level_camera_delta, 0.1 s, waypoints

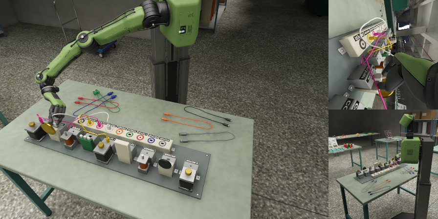R -544 687 707, -20 71 -68, 93 -7 -36, 13, tips 15 27 124, 15 67 125, 6 43 72, -10 40 67. Base. Camera 796, -1 66 75, 100 1 0

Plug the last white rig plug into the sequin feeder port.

R500490500501496501499t500501500i500498500m500500502r500500501 B499500500
